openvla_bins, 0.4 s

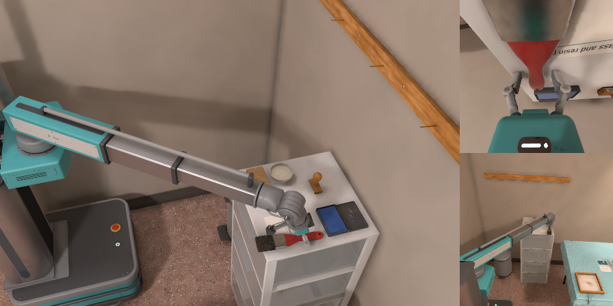R 242 270 1440, 32 60 73, -19 -72 67, 49. Camera 1455, 1 -69 -73

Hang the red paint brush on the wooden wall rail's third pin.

128 128 128 128 128 128 31
